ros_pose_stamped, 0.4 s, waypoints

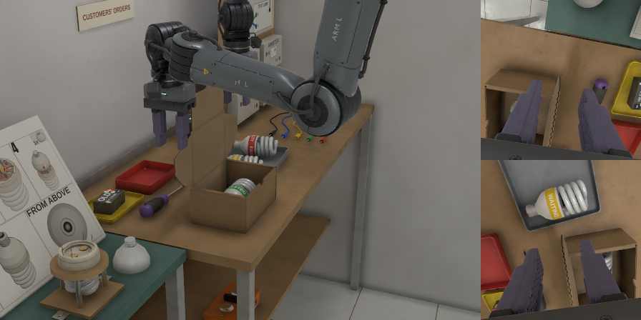R 486 -184 227, 0 0 -100, -100 -9 0, 40. L 456 158 227, 0 0 -100, 100 9 0, 39. Base. Camera -236 1160 661, 44 -82 -37, -88 -47 0
right_pose: {position: {x: 0.4862, y: -0.1844, z: 0.2269}, orientation: {x: 0.737, y: -0.675, z: -0.001, w: 0.000}}
right_gripper: {position: 0.0402}
left_pose: {position: {x: 0.4560, y: 0.1576, z: 0.2273}, orientation: {x: 0.676, y: 0.737, z: 0.000, w: 0.001}}
left_gripper: {position: 0.0395}
base: {forward: 0.0000, left: 0.0000, turn_left: 0.000}

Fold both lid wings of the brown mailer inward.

right_pose: {position: {x: 0.4835, y: -0.1585, z: 0.2046}, orientation: {x: 0.740, y: -0.672, z: -0.001, w: 0.001}}
right_gripper: {position: 0.0257}
left_pose: {position: {x: 0.4565, y: 0.1294, z: 0.2057}, orientation: {x: 0.672, y: 0.740, z: 0.000, w: 0.001}}
left_gripper: {position: 0.0271}
base: {forward: 0.0000, left: 0.0001, turn_left: 0.000}
